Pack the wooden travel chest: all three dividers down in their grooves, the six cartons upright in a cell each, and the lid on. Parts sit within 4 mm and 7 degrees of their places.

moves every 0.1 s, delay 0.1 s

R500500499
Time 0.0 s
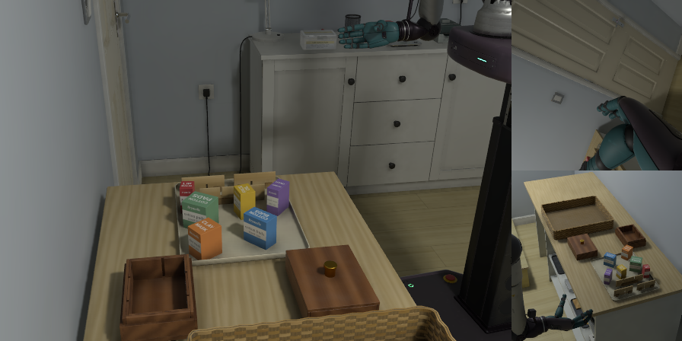C526 R575593676433490426426523563096t515488623i521606624m504606625r487607622l472604602e630508691

B502502500
B506508499
R500499498 B511516497
B517524495
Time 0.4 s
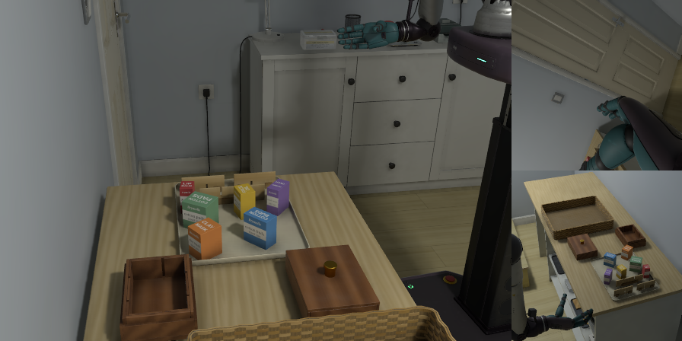C526 R575594674433490426426523563096t515488623i521606624m504606625r487607622l472604602e629508690

B522531495
B527537494
B531543493
B534547491
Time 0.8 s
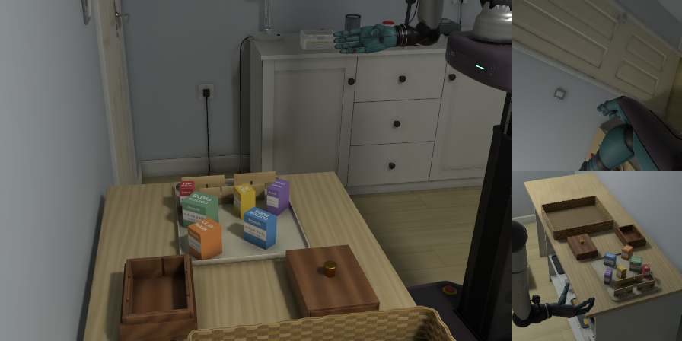C526 R569593659432490427427523565096t515488623i521606624m504606625r487607622l472604602e625508675

B537550491
B539553491
B540554491
B539554490
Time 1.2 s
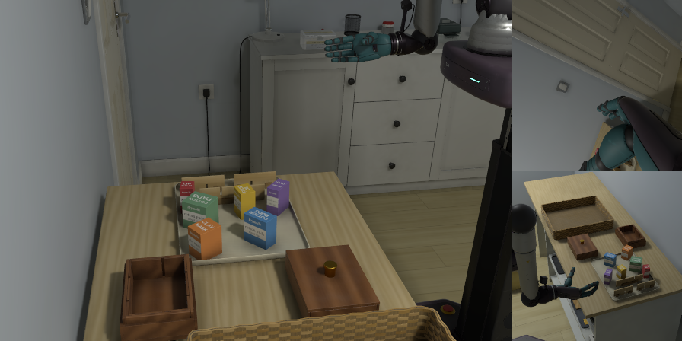C526 R560593635430490429429523567096t515488623i521606624m504606625r487607622l472604602e616508651

B539553490
B537552491
B535548492
B532544493
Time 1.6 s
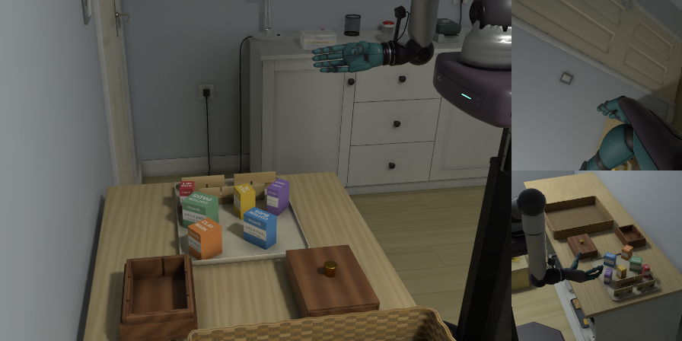C526 R550593611428490431431523569096t515488623i521606624m504606625r487607622l472604602e606508625

B528539493
B523533494
B518525495
B513518497
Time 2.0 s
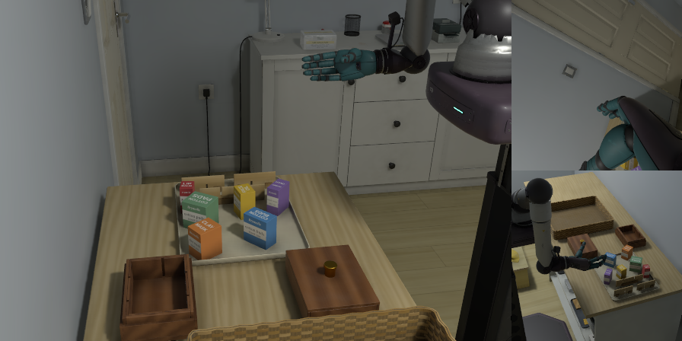C526 R542593594427490433433523570096t515488623i521606624m504606625r487607622l472604602e599508606

B508511498
hold
R502500501
hold
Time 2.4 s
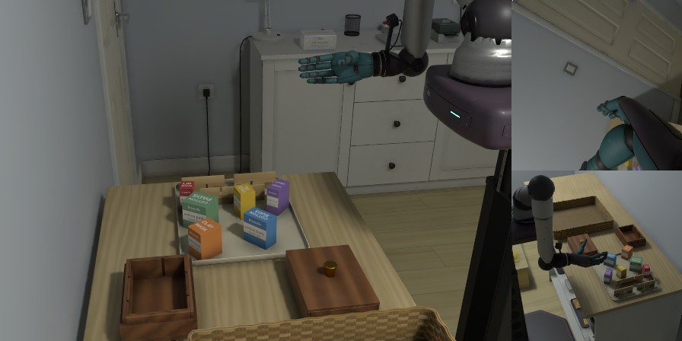C526 R540593591426490433433523571096t515488623i521606624m504606625r487607622l472604602e596508601

hold
hold
hold
R500502499
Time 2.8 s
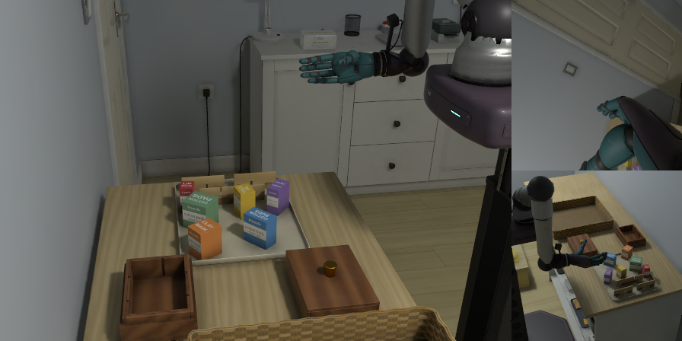C526 R541593591426490433433523571096t515488623i521606624m504606625r487607622l472604602e596508601

R500507499e500507500
R500514499e500515500
R501522499e500522500
R501529499e500529502
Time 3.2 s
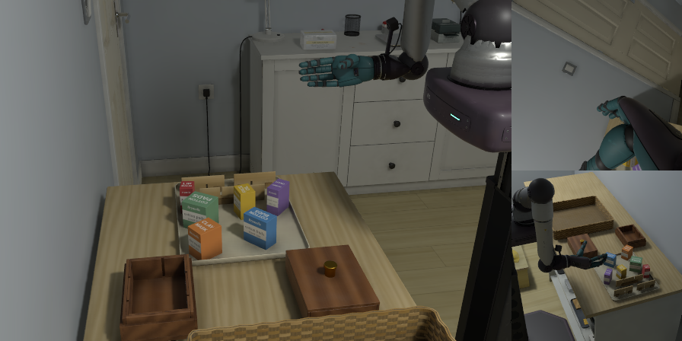C526 R541596591426490433433523570096t515488623i521606624m504606625r487607622l472604602e596510601

R501532499e499533503
R500531499e499531502
R500529499e500529501
R500528499e500528500
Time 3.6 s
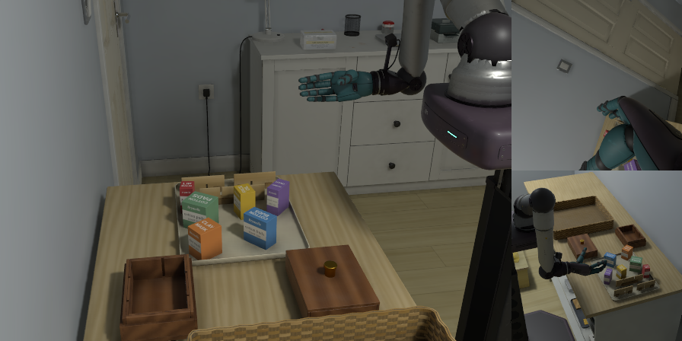C526 R541605591426490433433523570096t515488623i521606624m504606625r487607622l472604602e596520602

R500527499e500528500
R501527499e500527500
R500526499e500527500
R501526499e500526500
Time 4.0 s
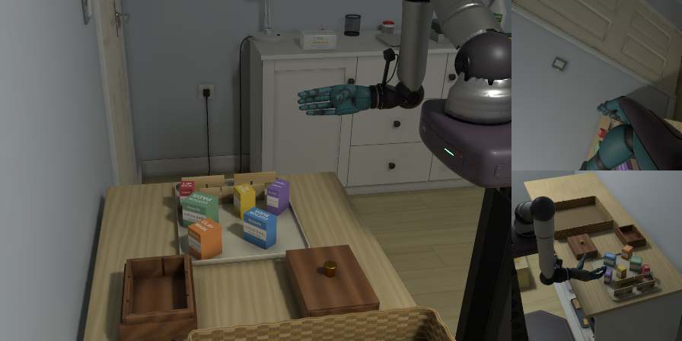C526 R541616591426490433433523570096t515488623i521606624m504606625r487607622l472604602e596529602

R500525499e500525499
R500525499e500526499
R500526499e500526499
R500525499e500525498
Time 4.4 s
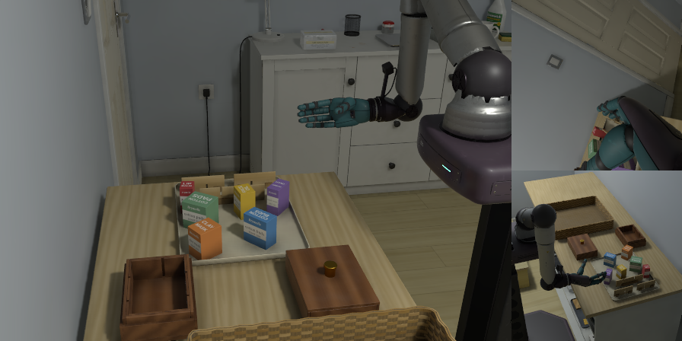C526 R541624591426490433433523571096t515488623i521606624m504606625r487607622l472604602e596538602

R501521500e501521496
R501514500e501514496
hold
R500502499
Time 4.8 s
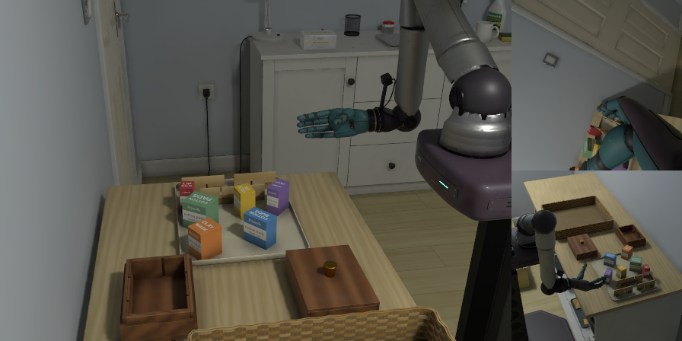C526 R541631591426490433433523570096t515488623i521606624m504606625r487607622l472604602e596545601

hold
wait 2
Rr500499500
Ri501500500m501500500r500480501l501492504
Ri502500500m502500500r501448487l503463506
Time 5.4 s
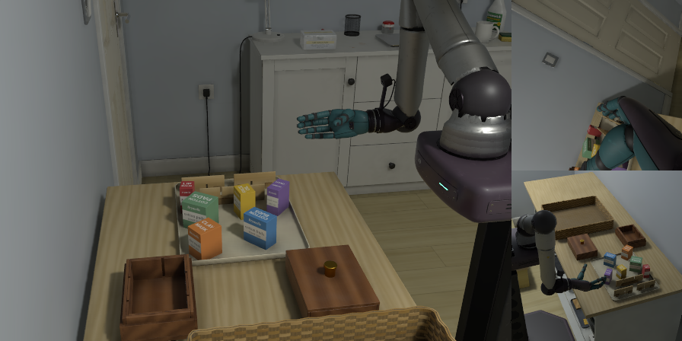C526 R541631591426490433433523570096t515488623i521606624m504606625r487605622l472604602e596546601

Ri502500500r502438457l507439486
Rr502459447l506447460
Rr502487461l505474456
Rr501499488l500497474
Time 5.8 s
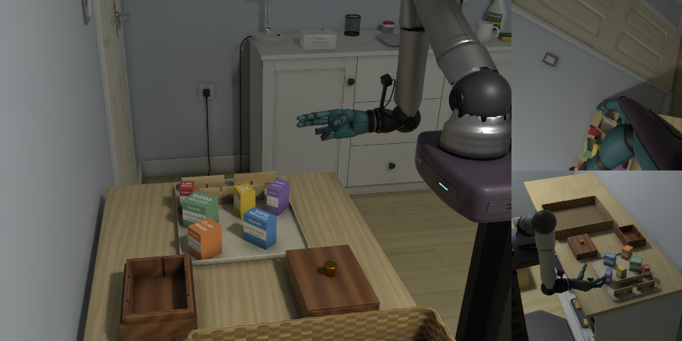C526 R541631591426490433433523570096t515488623i523605624m506606625r489541583l478543589e596546601

Rr500500498l500500491
Rt500505501i500493501m500494500r500500497l500500495
R499500498501498501500t500512501i500485501m500488500l500500496
R497500498503496501500t500513501i501486501m500488500
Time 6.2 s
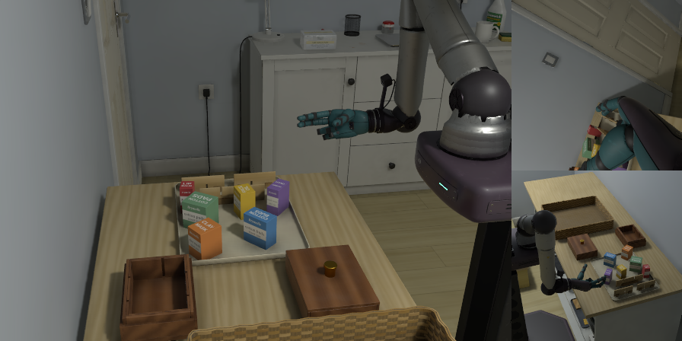C526 R541631591426490433433523570096t515491624i523601625m506603625r490540567l479539561e596546601

R492501496507491502500t500513500i501489500m500488500
R488502495510487503500t500512500i500489500m500488500
R482504493514481505500t500513500i500489500m500488500
R478505491517476507500t500513500i500489500m501488500
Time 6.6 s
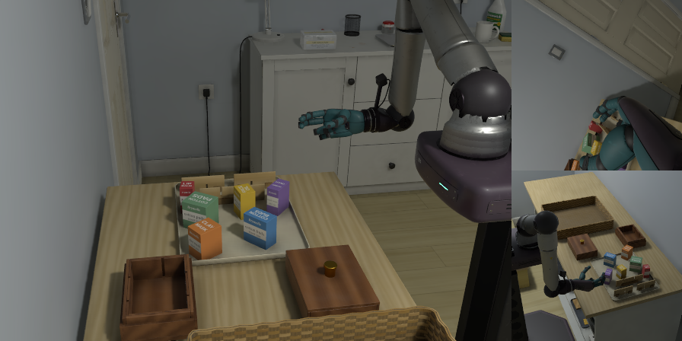C526 R538632590434494425425516565062t515508624i524584626m506586625r490540566l478539560e594546601

R475506490520472509500t500511500i500488500m501488500
R473506488522470510500t500510500i500487500m500488500
R473506488523469511500t500509500i500488500m500488500
R473507487523468512500t500509500i500494500m500493500
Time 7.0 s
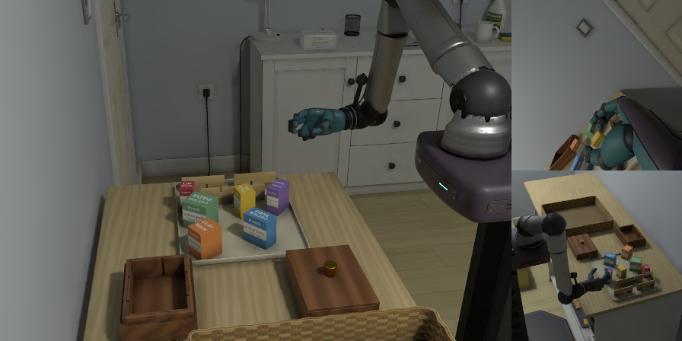C526 R531634586460507409408496540033t515521624i524568626m506571625r490540566l478539560e587550600

R473507487523468513500t500505500i500496500m500494500
R473508487522468513500t500504500m500496500
R473508487522468513500t500501499i500498499m500498499e469513490
R473508487522468514500t501509498i499495498m500496498r500500498l501500499e470512489
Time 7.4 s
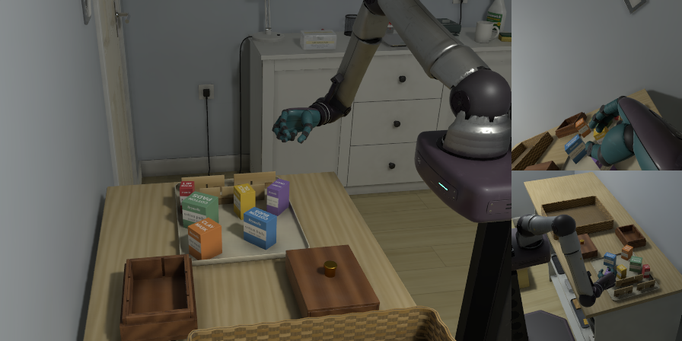C526 R523637582492528404403477501020t515528625i524563626m506563625r490540566l478539560e576554598

R473508487521468515500t500502499i500499499m500498499r499500500l501500500
R474508487521468515500t500506499i500497500m500496500r500500499l500500499
R473508487520468515500t501509497i499496499m500495499r500500497l500500497
R473508487520468515500t501510497l501500497
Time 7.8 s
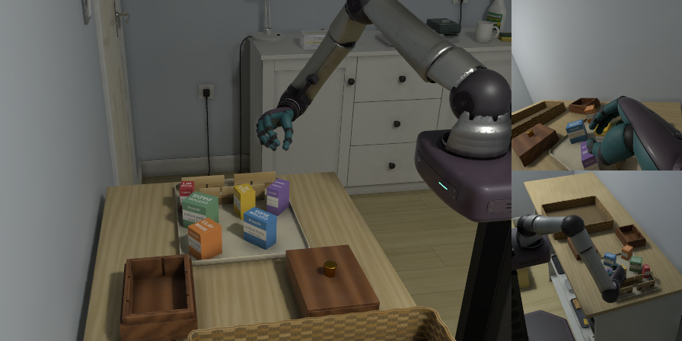C526 R515641578519551416414467460011t516534623i524560625m506560624r490540565l479539559e566558594

R473508487520468516500t499495502i500504501m500504501r500500502l500500502
R473508488520468516500r500500502l500500502
R472508488519468516500r500500502
R471508488519468516500r500500501l500500501
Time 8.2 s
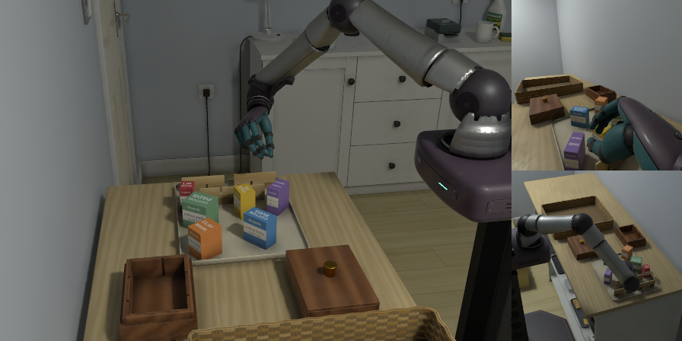C526 R507645576535572440442467426014t515533624i523562625m506562625r490540565l479539559e555562586

R470508488519468517500e473509472
R470506488519467517500e475507470
R470506488519468516500e475506467
R471505489518470515500e473505461
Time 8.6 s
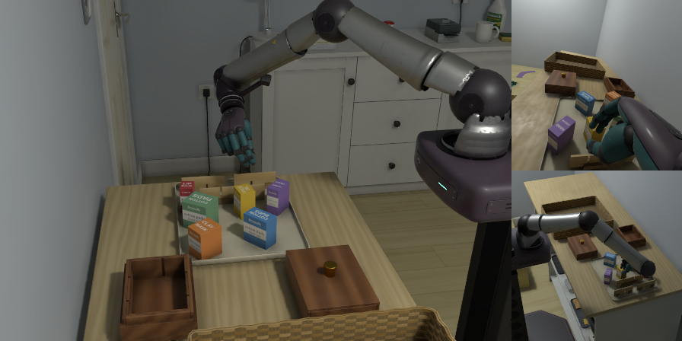C526 R497648573536589471478477405016t515531624i523562625m506563625r490540566l478539560e546565577

R474504490515475513500e477503460
R478503491512479511500e480503462
R485502493509484508500e486502471
R490501496507489506500e490501479
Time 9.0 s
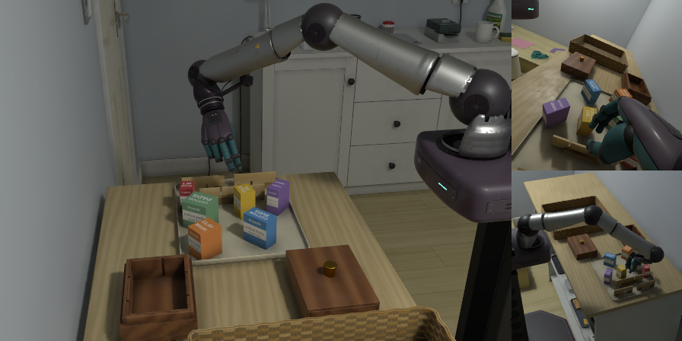C526 R488650571528596495508493401016t515531624i523562625m506563625r490540566l478539560e538566565

R495500498
R498499499
hold
hold
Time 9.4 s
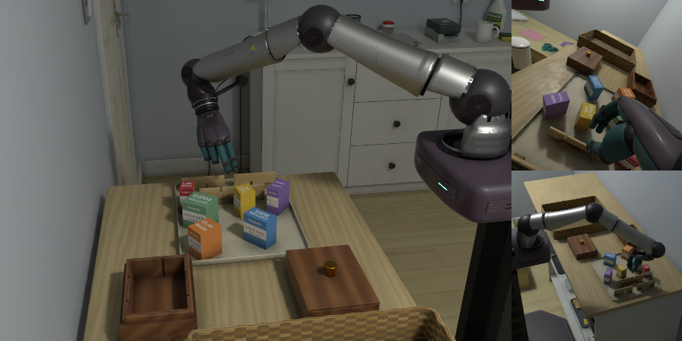C526 R486651571524597501516498401016t515531624i523562625m506563625r490540566l478539560e536566560

hold
hold
hold
R502499500
hold
hold
R502499499
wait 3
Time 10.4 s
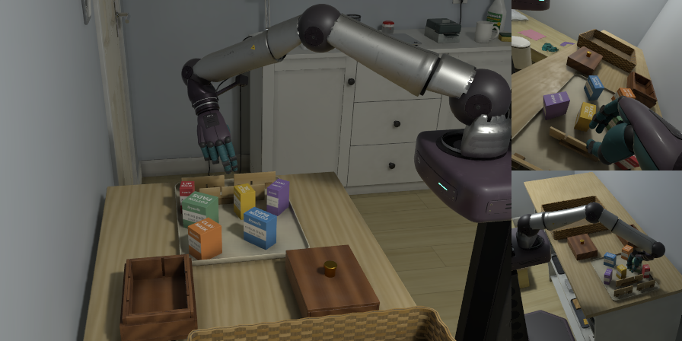C526 R486651571524597501516498401016t515531624i523562625m506563625r490540566l478539560e536565559

R502503500
R502509501
R503518501
R502526501t500506500i500495500m500495500
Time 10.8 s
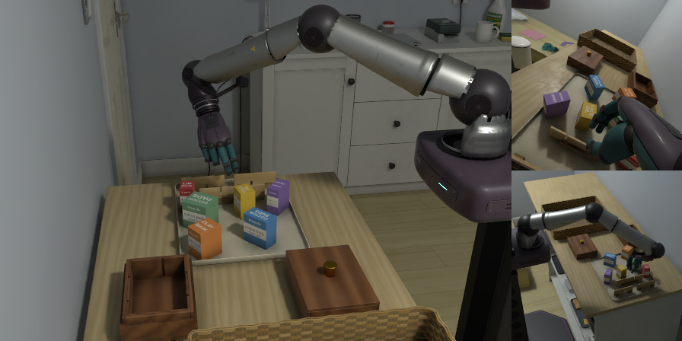C526 R486652571524597502516498401016t515531624i523562625m506563625r490540566l478539560e536566559

R502531500
R502533499i500495500m500495500e491525497
R501528499500500500500t500505500i500495500m500495500
R501521499t500504500i500495500m500495500
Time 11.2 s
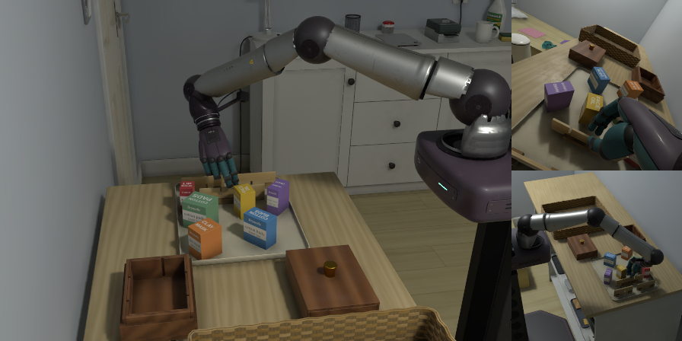C526 R487662571524597501516497401005t515537624i523557626m506557625r490540566l478539560e534572560

R501512500t500505500i500494500m500495500
Rt500502499i500498499m500499499
Rt501507497i499497498m499498498r500500499l501500499
Rt501512495i499496497m499497497r500500497l501500497
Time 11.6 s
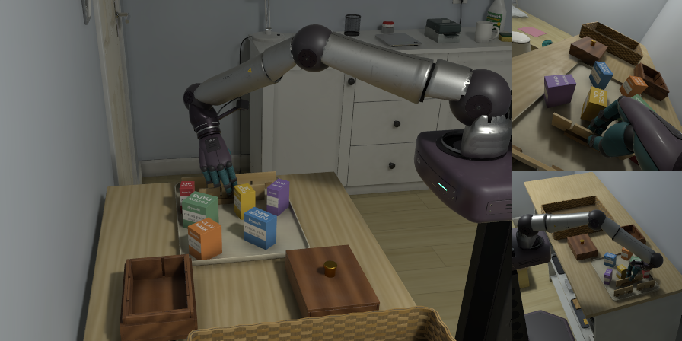C526 R487666571524597501516497401001t515538625i524554626m507554625r490540566l478539560e533576559

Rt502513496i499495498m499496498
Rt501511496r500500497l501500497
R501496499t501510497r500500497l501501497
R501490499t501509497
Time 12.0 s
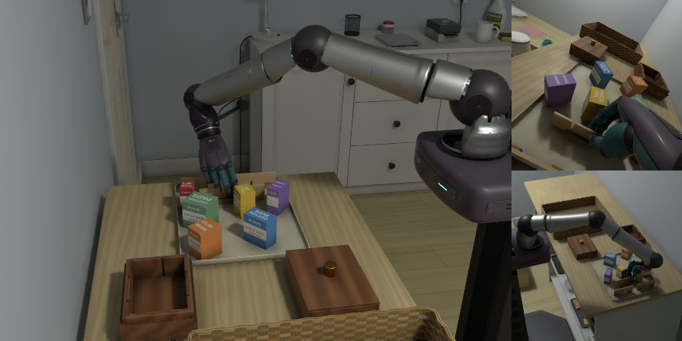C526 R487667571524597501515498401000t515540624i524555625m506555625r490540562l479539556e533576559

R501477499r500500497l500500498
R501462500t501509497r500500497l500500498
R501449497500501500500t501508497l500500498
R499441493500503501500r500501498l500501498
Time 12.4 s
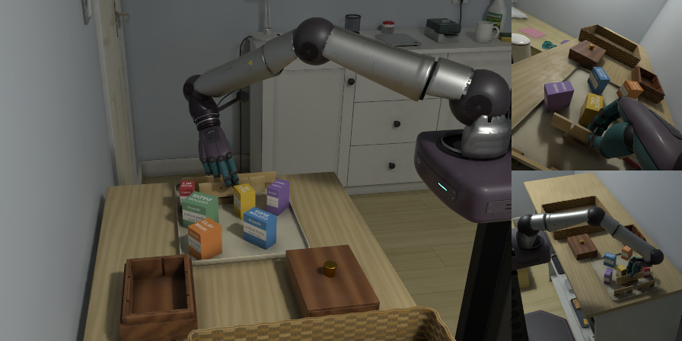C526 R487659571524597501515498401000t515540624i524554625m506555625r490540559l479540553e534572558

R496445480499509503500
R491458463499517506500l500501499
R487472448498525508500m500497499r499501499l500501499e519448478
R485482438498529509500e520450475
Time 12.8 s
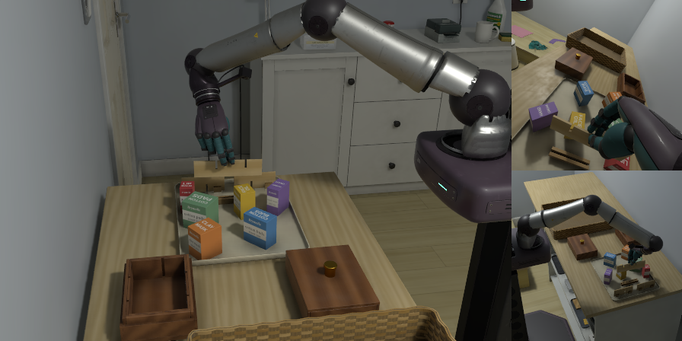C526 R484643563520598498504497400000t515539624i524554625m506555625r490541557l479541552e537558554

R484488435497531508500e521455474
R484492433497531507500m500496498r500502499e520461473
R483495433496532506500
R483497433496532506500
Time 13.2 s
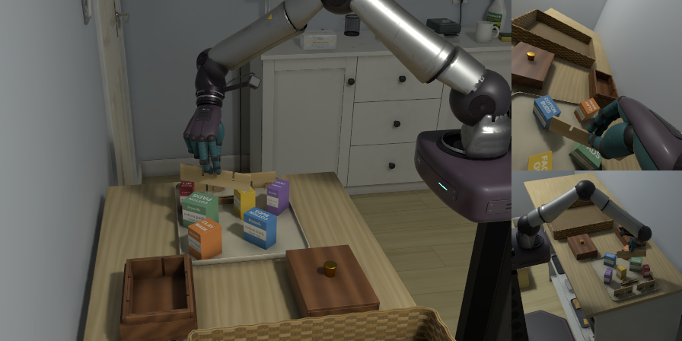C526 R479639545511599491475494403000t515540624i524554625m506555625r490542556l478541551e544543546

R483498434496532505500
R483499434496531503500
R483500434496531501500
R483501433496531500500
